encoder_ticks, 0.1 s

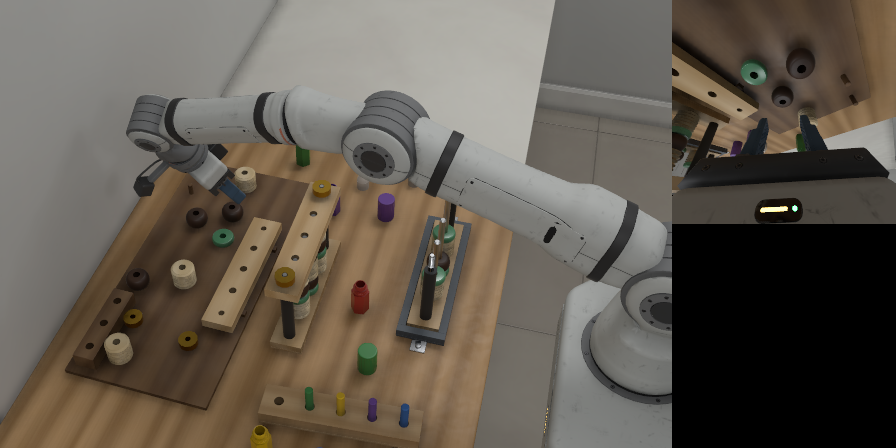R joints 7 69 40 -25 85 -57, 742 -175 80, -28 -39 -88, 83 -56 -1, 45. Torso joints 509. Base. Camera 274 777 1082, 19 -66 -72, -96 -27 -1
2125,2837,2506,1765,3020,1396,45,509,0,0,2048

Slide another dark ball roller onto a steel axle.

2126,2847,2502,1765,3012,1398,45,509,0,0,2048
